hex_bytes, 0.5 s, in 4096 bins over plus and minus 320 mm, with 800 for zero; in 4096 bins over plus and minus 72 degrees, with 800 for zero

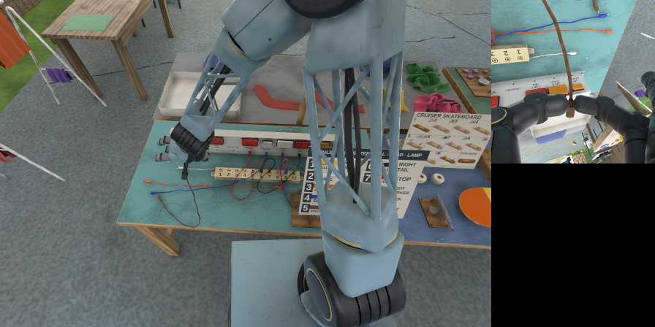R -222 704 499, -31 87 39, -94 -33 0, 4, tips 0 -17 158, 30 94 177, 0 10 161, -30 95 177. Base. Head -2 57. Camera 1911, 0 83 55, 100 0 0

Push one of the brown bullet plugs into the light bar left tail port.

754660B068D17E281DFFF8008147F38008008008007E07ED800800800800800800800800
